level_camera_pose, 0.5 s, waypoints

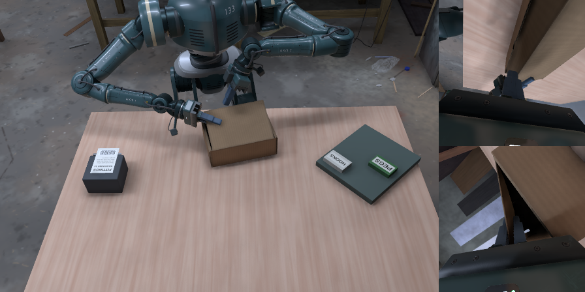R -68 997 1069, 92 22 -31, -9 92 38, 9. L -35 960 1138, -43 88 -21, 27 -10 -96, 0. Base. Camera 1896, -5 72 69, 100 6 0
R483749517592522469491592538009 L491740535457588479527490404000 B500500500

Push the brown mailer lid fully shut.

R482750517593521469492592538020 L499742524458590484523494403000
